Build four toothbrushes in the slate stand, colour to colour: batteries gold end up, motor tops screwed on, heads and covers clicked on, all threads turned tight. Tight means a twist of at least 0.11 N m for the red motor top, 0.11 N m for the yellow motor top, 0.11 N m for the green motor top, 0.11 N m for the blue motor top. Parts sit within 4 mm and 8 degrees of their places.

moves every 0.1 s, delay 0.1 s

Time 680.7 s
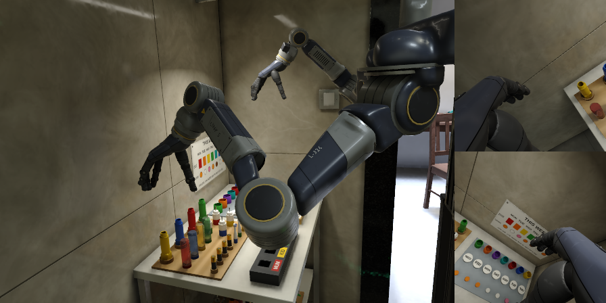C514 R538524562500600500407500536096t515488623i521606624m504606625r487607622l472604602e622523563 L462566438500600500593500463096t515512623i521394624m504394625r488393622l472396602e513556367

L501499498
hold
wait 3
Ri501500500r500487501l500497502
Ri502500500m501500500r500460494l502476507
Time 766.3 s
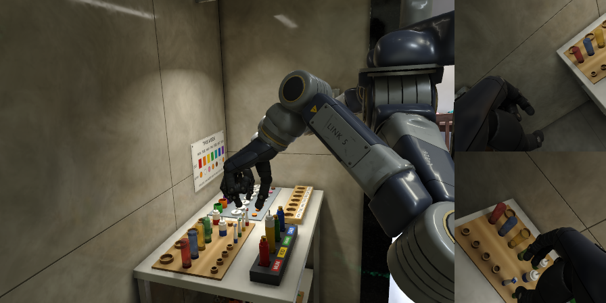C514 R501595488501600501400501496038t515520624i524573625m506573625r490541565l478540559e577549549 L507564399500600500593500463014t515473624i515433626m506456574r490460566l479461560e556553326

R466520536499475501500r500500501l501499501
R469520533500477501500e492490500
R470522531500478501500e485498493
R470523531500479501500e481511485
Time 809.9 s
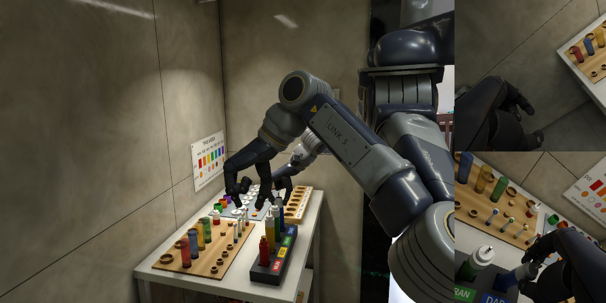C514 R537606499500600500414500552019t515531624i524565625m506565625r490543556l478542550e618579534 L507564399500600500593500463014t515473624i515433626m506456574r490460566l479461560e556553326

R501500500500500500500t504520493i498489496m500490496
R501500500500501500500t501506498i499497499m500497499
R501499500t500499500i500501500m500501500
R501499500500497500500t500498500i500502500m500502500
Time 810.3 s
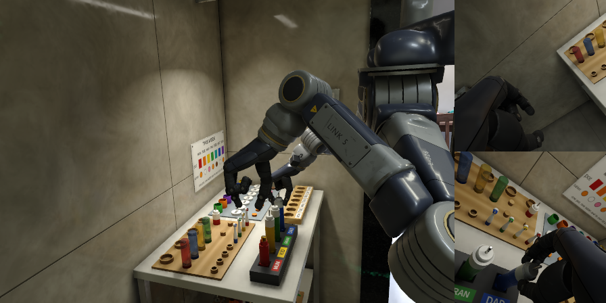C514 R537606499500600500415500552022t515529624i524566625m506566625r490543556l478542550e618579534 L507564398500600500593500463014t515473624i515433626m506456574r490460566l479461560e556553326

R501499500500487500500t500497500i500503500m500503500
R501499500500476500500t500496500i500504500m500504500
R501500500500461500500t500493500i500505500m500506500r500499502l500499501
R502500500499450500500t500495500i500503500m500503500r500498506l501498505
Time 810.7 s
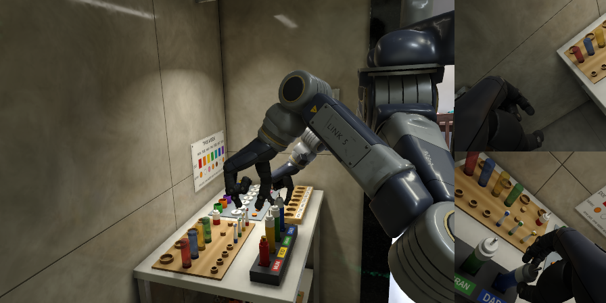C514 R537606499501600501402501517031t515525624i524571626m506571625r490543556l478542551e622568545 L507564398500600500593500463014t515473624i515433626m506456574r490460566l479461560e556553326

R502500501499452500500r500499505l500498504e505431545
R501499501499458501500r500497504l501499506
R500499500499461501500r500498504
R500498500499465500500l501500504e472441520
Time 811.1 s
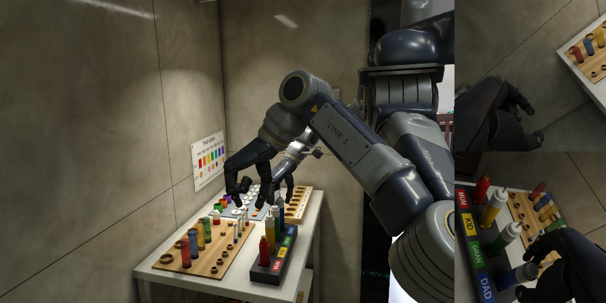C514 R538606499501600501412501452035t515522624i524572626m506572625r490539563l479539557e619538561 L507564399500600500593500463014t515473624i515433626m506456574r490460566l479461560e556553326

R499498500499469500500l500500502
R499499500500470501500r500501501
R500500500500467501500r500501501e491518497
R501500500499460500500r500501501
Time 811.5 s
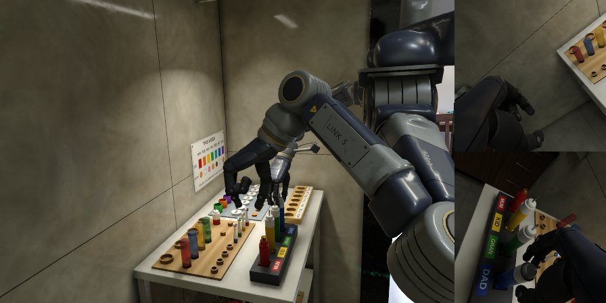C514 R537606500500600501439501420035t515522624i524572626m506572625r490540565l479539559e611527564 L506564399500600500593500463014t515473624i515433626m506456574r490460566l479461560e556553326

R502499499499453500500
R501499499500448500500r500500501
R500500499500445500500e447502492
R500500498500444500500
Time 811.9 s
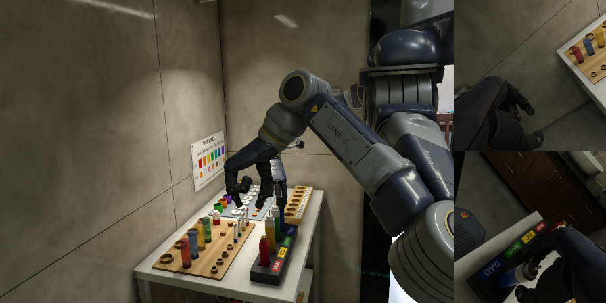C514 R537606500500600500508500400035t515522624i524572626m506572625r490540566l479539559e600537561 L507564399500600500593500463014t515473624i515433626m506456574r490460566l479461560e556553326

R501499499500444500500e443491484
R502499499500443500500e445487480
R502500500500443500500e449484477
R502500500501444500500
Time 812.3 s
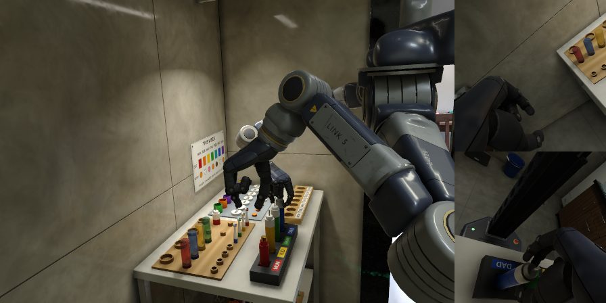C514 R537606499500600499582500442035t515522624i524572626m506572625r490540566l479539559e576534553 L506564399500600500593500463014t515473624i515433626m506456574r490460566l479461560e556553326

R501499500501444501500e463487476
R501500500500444500500
R502500500500446500500e474488478
R502500500500455500500
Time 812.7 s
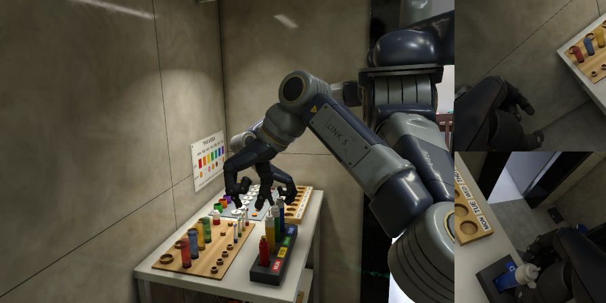C514 R537606499500600500594500534035t515522624i524572626m506572625r490540566l479539559e557526540 L506564398500600500593500463014t515473624i515433626m506456574r490460566l479461560e556553326

R502499500500466500500
R502500500500482500500e494494495
R501500501500495500500
hold
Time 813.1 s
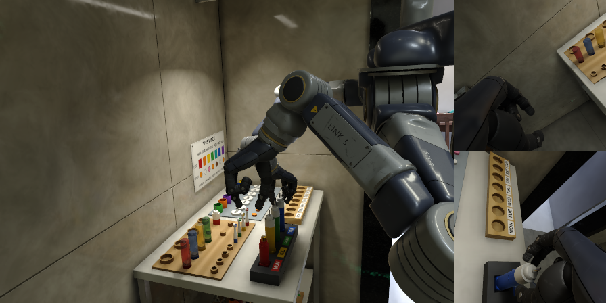C514 R537606499500600500578500562035t515522624i524572626m506572625r490540566l479539559e554524537 L507564398500600500593500463014t515473624i515433626m506456574r490460566l479461560e556553326

R501499500500500500500
Rt500504500i500495500m500496500
Rt500505500i500494500m500495500
Rt500505500i500494500m500495500
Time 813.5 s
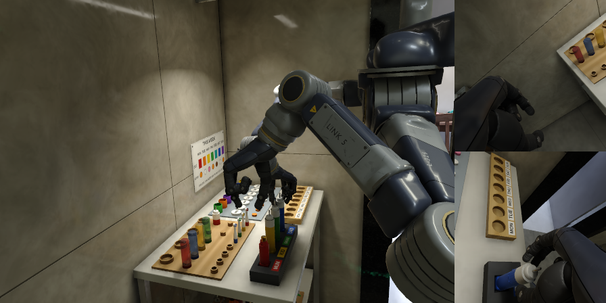C514 R537606499500600500578500562029t515525624i524568626m506569625r490540566l479539559e554524537 L507564398500600500593500463014t515473624i515433626m506456574r490460566l479461560e556553326

Rt500504500i499494500m500495500
Rt500504500i500494500m500495500
Rt500499500i500499500m500495500
Rt501506499i499497499m500498499
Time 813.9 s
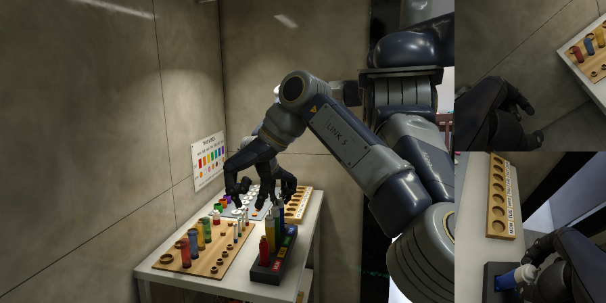C514 R537606499500600500578500562023t515526625i524564626m506564626r490540566l479539559e554524537 L507564398500600500593500463014t515473624i515433626m506456574r490460566l479461560e556553326

Rt502518495i498492497m500494497r500500498l500500498
R501501501500502500500t502522493i498490497m500492496r500500497
R501501501500512500500r500500497l501500497
R501500500500524500500t502521493i499488496m500490496r500500497
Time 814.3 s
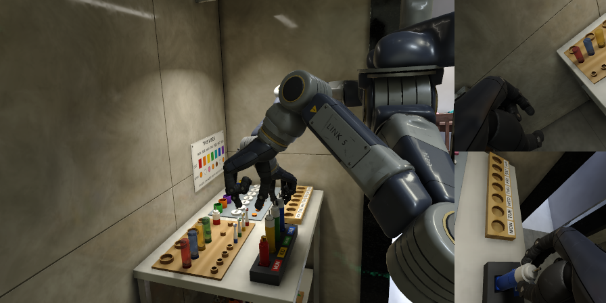C514 R537606499500600500583500556020t515529624i524563626m506564625r490540563l479539557e555525538 L507564398500600500593500463014t515473624i515433626m506456574r490460566l479461560e556553326

R501500500500538501500t503521493r500500497l501501498e512508511
R501500501500548501500t503523493i498487496m499489496r500500497l500500498
R501500501500553500500t503524492i497487496m499488495r500500497l500500498e525511520
R501500501499554500500t504526491i497486496r500500497l500500498
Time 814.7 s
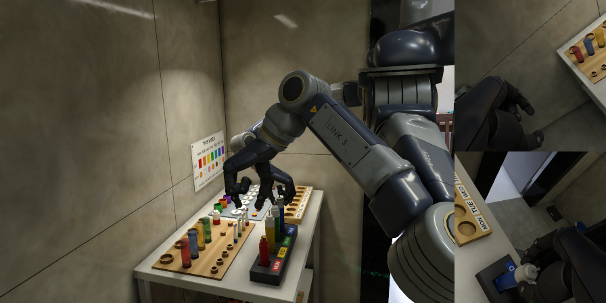C514 R537606499500600500600500491019t514529624i524563625m506563625r490540560l479540554e562529545 L506564398500600500593500463014t515473624i515433626m506456574r490460566l479461560e556553326

R500500501500553501500t505528490i497485495m499487494l500501498e536511523
R501500501500553501500r500501498l500501498
R501501501500553500500e547508522
R501500501500553500500l500501499
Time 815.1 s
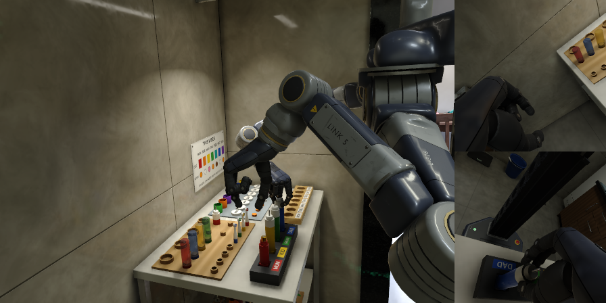C514 R537606499500600500568500427019t514529624i524563626m505563625r491540558l479541552e575533553 L507564398500600500593500463014t515473624i515433626m506456574r490460566l479461560e556553326

R501500500500554500500r499501499l500501499e552503516
R501501500500554501500
R501501501500553501500e551496509
R501501501500552500500r500502499
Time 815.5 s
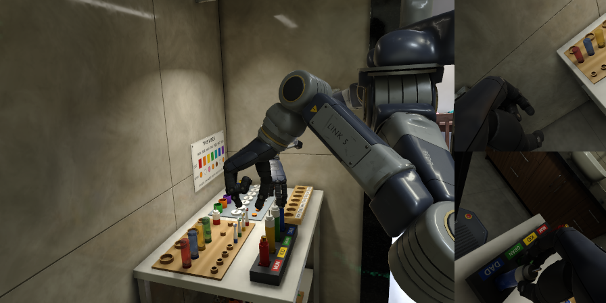C514 R537606499500600500492500400019t514529624i524563626m505563625r490541557l478542551e597535561 L507564399500600500593500463014t515473624i515433626m506456574r490460566l479461560e556553326

R501501501501544500500
R501501500501535500500e514478504
R502501500500531500500e511489501
R502501499500530500500e521519496
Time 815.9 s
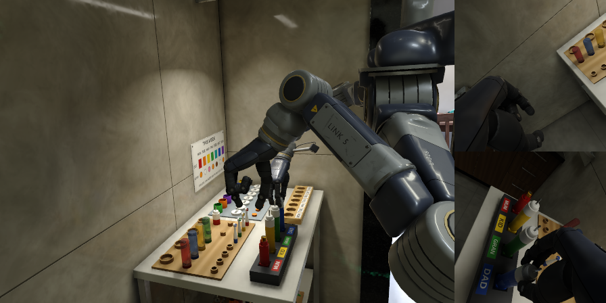C514 R537606500501600500435501424019t515529624i524563626m505563625r490543556l478542551e610528563 L507564398500600500593500463014t515473624i515433626m506456574r490460566l479461560e556553326

R502501499500530500500e529544489
R502501500501532500500
R501501501501534500500
R500501501501541500500
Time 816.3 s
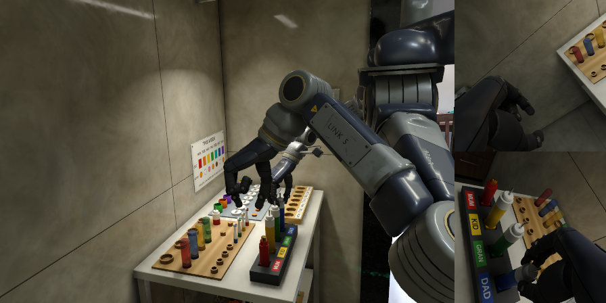C514 R537606499500600500407500462019t514529624i524563626m505563625r490543556l478542551e621542560 L507564399500600500593500463014t515473624i515433626m506456574r490460566l479461560e556553326

R500501501501547500500
R500500501501546500500
R501500501501539500500
R501500500501530499500
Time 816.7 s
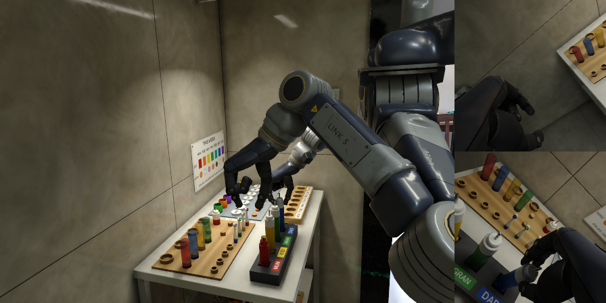C514 R537606499499600499404500527019t512529624i524562626m505563625r490543556l478542551e624569543 L507564398500600500593500463014t515473624i515433626m506456574r490460566l479461560e556553326

R501500500501521499500
R502500501500511500500t510528490
hold
Rt512528489
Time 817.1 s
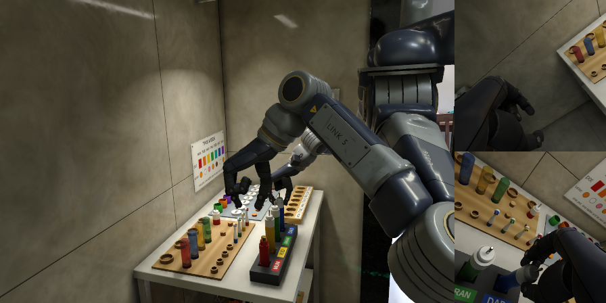C514 R537606499499600499414500551018t509530624i524561625m505564625r490543556l478542551e619579533 L506564398500600500593500463014t515473624i515433626m506456574r490460566l479461560e556553326

hold
Rt510521493i498489496m500489496
R501500501501501499500t503507499i499496499m500496499
Rt499499500i500501500m500501500
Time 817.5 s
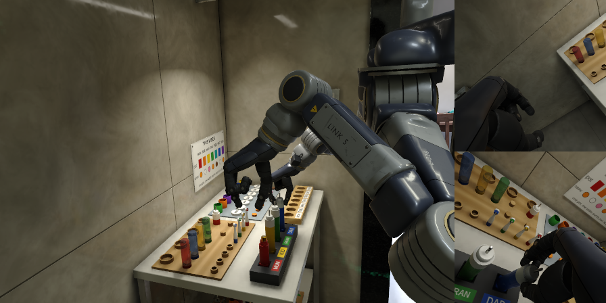C514 R537606499500600500414500551019t510529624i525561625m505564625r490543556l478542551e619579533 L507564398500600500593500463014t515473624i515433626m506456574r490460566l479461560e556553326

R501500500500501500500t500498500i500503500m500502500
R502498500t500498500i500504500m500504500
R502488500t501497500i500504500m500504500
R499476501500498500500t503493500i499510500m500508500r500498504l501498502
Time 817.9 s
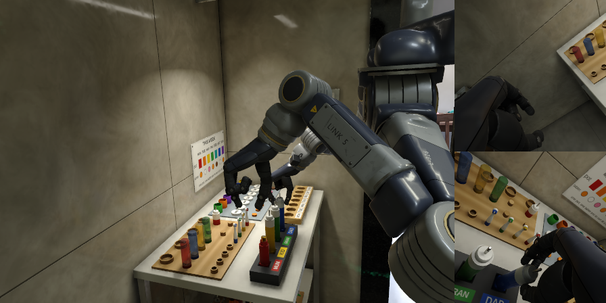C514 R537604500500600500415500552026t509526624i525565626m505568625r490543556l478542551e618580532 L507564399500600500593500463014t515473624i515433626m506456574r490460566l479461560e556553326

R489468506500492500500t504494500i499508500m500505500r500499504l501497503e481500503
R477468514500485500500t504496500m501503500r500498507l500498506e477492514
R463484522500476500500t503499500
R454504528500469500500r500500503l500500503
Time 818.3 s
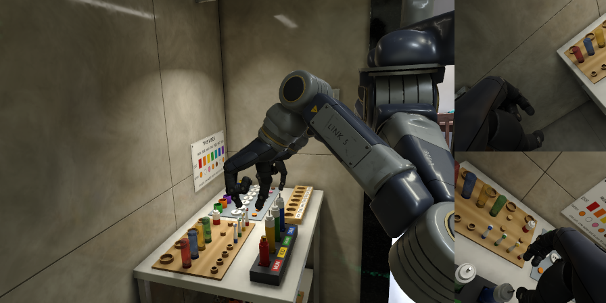C514 R527593505501600500405501531038t514520624i524573626m506573625r490540563l478539557e609576537 L506564398500600500593500463014t515473624i515433626m506456574r490460566l479461560e556553326

R451516532499468501500r500500502l501500502
R452522532499468501500r500500502
R453526531500469501500l500500502
R454527530500470502500r500500501
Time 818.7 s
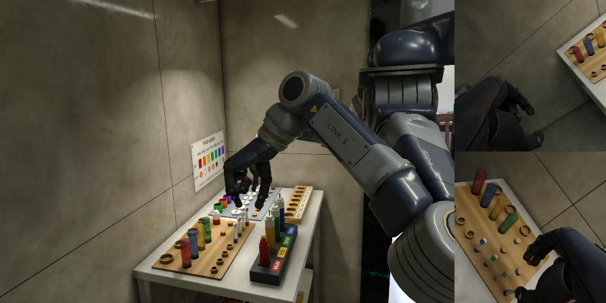C514 R504602517502600500402502482039t514520624i524573626m506573625r490540565l479539559e601566546 L507564399500600500593500463014t515473624i515433626m506456574r490460566l479461560e556553326

R457526528500473502500r500500501l500500501
R461525527500475501500
R468521523500479501500
R475516518500483501500
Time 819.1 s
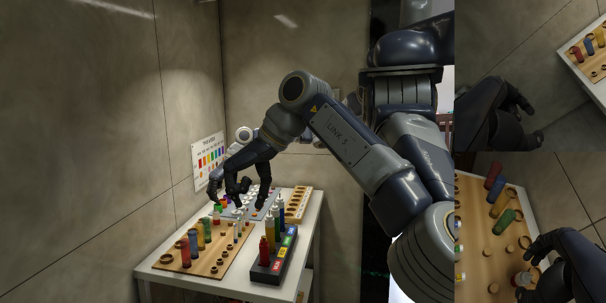C514 R487611527501600500414501449039t514520624i524573626m506573625r490540566l479539560e588561547 L506564399500600500593500463014t515473624i515433626m506456574r490460566l479461560e556553326

R486511511500489501500
R496505504
R501501501501499501500
hold
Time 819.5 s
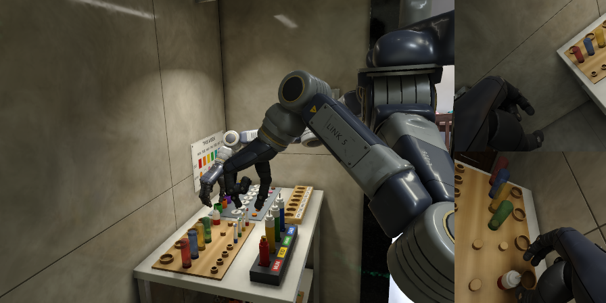C514 R481615530500600500422500438039t514520624i524573626m506573625r490540566l479539560e577558543 L507564399500600500593500463014t515473624i515433626m506456574r490460566l479461560e556553326

R502500501t501500500i500499500m500499500
R502507501t501504500i500494500m500495500
R501519500e497503496
R501526499t500504500i500494500m500495500
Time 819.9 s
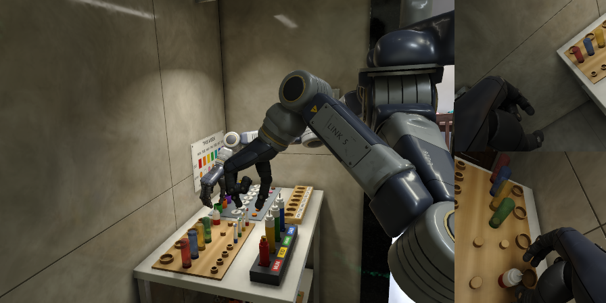C514 R482617530500600500422500438034t515522624i524570626m506570625r490540566l479539560e577558543 L507564399500600500593500463014t515473624i515433626m506456574r490460566l479461560e556553326

R502526499t500504500i500494500m500495500
R502519499i500494500m500495500
Rt500504500i500494500m500495500
Rt500499500i500499500m500494500
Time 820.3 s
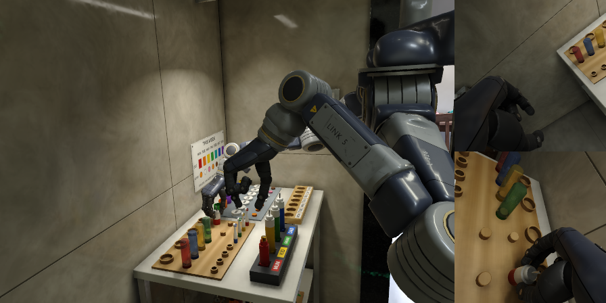C514 R482627530500600500422500438024t515525624i524563626m506564626r490540566l479539560e575561540 L507564399500600500593500463014t515473624i515433626m506456574r490460566l479461560e556553326

Rt500505499i499496499m500497499
Rt501517496i498492497m499494497r500500498l500500498
Rt502526492i498488496m499490495r500500497l501500497
R501493499t502520494i499490497m500492496
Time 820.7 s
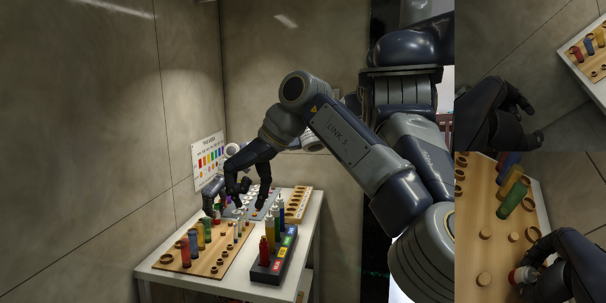C514 R482627530500600500422500438020t515527624i523562625m506562625r490540564l479539558e575561539 L507564399500600500593500463014t515473624i515433626m506456574r490460566l479461560e556553326

R502483498500498500500t502520494i499488496m500490496r500500497l501501497
R506476488500487500500t502520494i498488496r500500497
R511474474500471500500t502521494l500500498
R515475464500460500500i497488496m499489495r500500497l500500498e481484498
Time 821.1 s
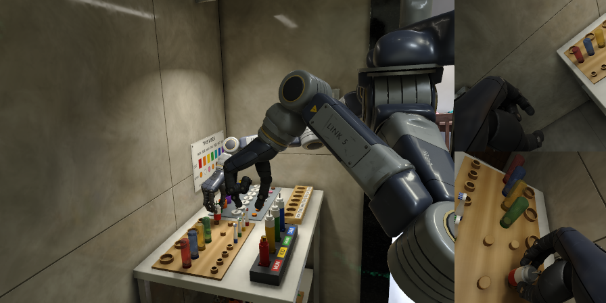C514 R484619526500600500432500427020t515527624i524561626m506562625r490540561l479540555e576560541 L507564399500600500593500463014t515473624i515433626m506456574r490460566l479461560e556553326

R516478461500457500500t503524492i497486495m499488494l500500498e477483495
R516480461500457499500t503527491i497485495m499487494r500501497l500501498e474485490
R517482461499457499500t503528490m500487494l500501498e472485486
R517483461499457500500i498485494e471485484
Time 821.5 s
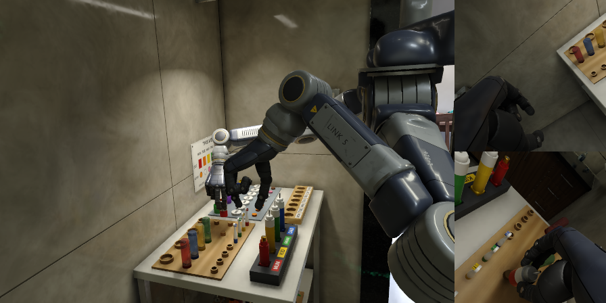C514 R491610510500600501490501401019t515527624i523561626m505562625r490541558l479540553e567554539 L507564399500600500593500463014t515473624i515433626m506456574r490460566l479461560e556553326

R517483461500457500500r499501498l500501499
R517484461500457499500
R516485461500457499500
R516486461500457499500e474486472
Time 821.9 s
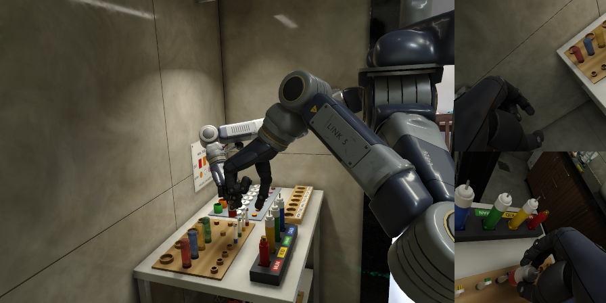C514 R499602491500600500560500420019t515527624i525561625m506562625r490542556l478541551e553547527 L507564398500600500593500463014t515473624i515433626m506456574r490460566l479461560e556553326

R517486462500457500500e476486472
R517487462500457500500e478487470
R517488462500457499500e479481469
R517490462500458499500e479471469
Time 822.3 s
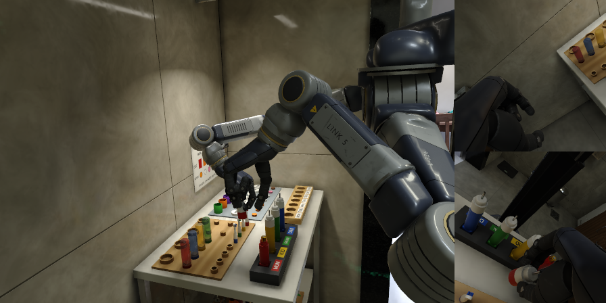C514 R507597474500600501597500475019t515527624i525561625m506562625r490542556l478541551e544540515 L507564398500600500593500463014t515473624i515433626m506456574r490460566l479461560e556553326

R517491462499458500500e481467469
R517494463499458500500e484472465
R517497463500458500500e488482461
R514503469500464500500e492487464
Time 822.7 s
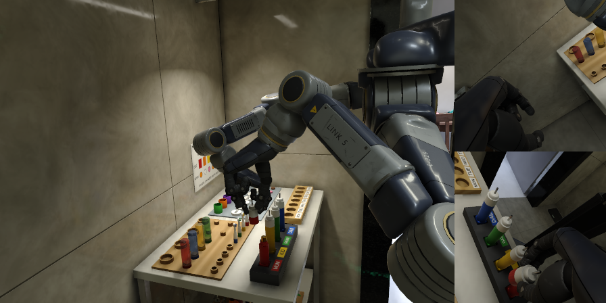C514 R514594459500600500595500532019t515527624i525561625m506562625r490542556l478541551e538529504 L506564398500600500593500463014t515473624i515433626m506456574r490460566l479461560e556553326

R511511478500474499500e495493470
R507511487500485500500
hold
R501500501499499500500
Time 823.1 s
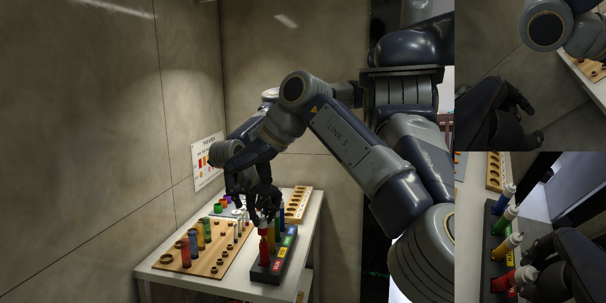C514 R518598450500600501578500562019t515527624i525561625m506562625r490542556l478541551e537526491 L507564398500600500593500463014t515473624i515433626m506456574r490460566l479461560e556553326

hold
hold
R503501501498501502500
R504503502495500504500
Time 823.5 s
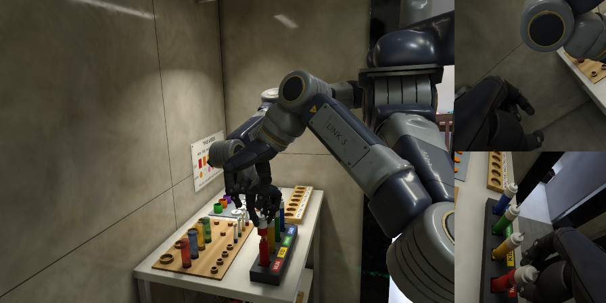C514 R518598450499600499578501562019t515527624i525561625m506562625r490542556l478541551e537526493 L506564398500600500593500463014t515473624i515433626m506456574r490460566l479461560e556553326

R504506502495500503500
R503510501
R502513501
R501513500
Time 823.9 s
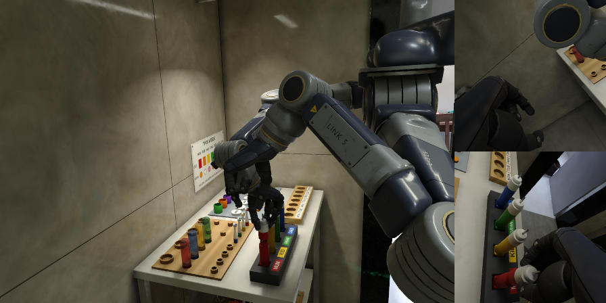C514 R518603451497600494578506562019t515527624i525561625m506562625r490542556l478541551e537528496 L507564399500600500593500463014t515473624i515433626m506456574r490460566l479461560e556553326

R501509500500507501500
R502504500500518501500e501503505
R502501501500533500500t505528490r500501500e502505511
R501501501500546500500
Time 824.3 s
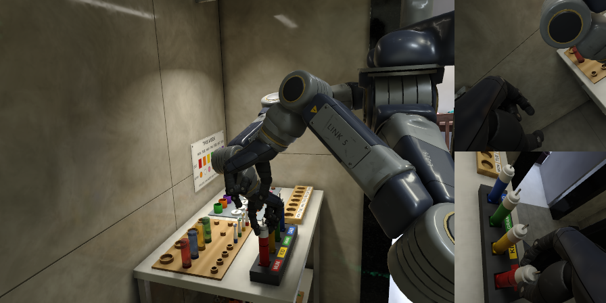C514 R518605450495600496592506538019t515527624i525561625m506562625r490542556l478541551e538531498 L507564398500600500593500463014t515473624i515433626m506456574r490460566l479461560e556553326

R501501500499552500500e509512531
R502501500499554500500
R501501500500555500500e517511541
R501501500500555500500
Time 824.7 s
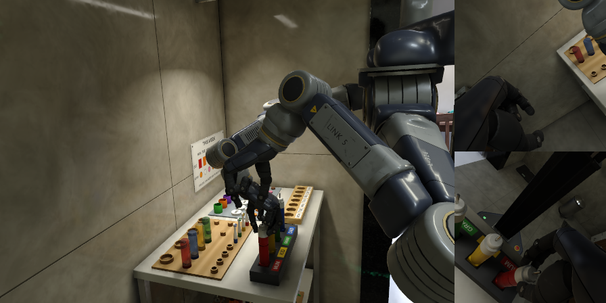C514 R518605450493600501591506460019t515527624i525561625m506562625r490543556l478541551e543536514 L506564398500600500593500463014t515473624i515433626m506456574r490460566l479461560e556553326

R501501500500555500500e523506542
R500501500500555501500
R500501500500554501500e525500536
R500501500499553500500e521489531
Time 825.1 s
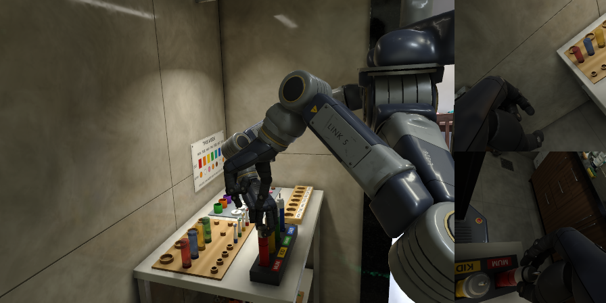C514 R518605450496600506532507406019t515527624i525561625m506562625r490543556l478541551e552537531 L507564398500600500593500463014t515473624i515433626m506456574r490460566l479461560e556553326

R500501501499547500500e512479521
R501501501500537500500
R501501501500531500500
R500501501500530501500e496471500
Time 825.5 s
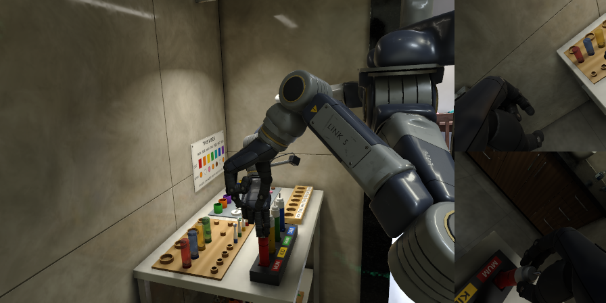C514 R518605450500600507479507403019t515527624i525561625m506562625r490543556l478541551e555530537 L507564398500600500593500463014t515473624i515433626m506456574r490460566l479461560e556553326

R501501501500529501500
R502501501500528500500e496490496
R502501501500528500500
R501501502500528500500
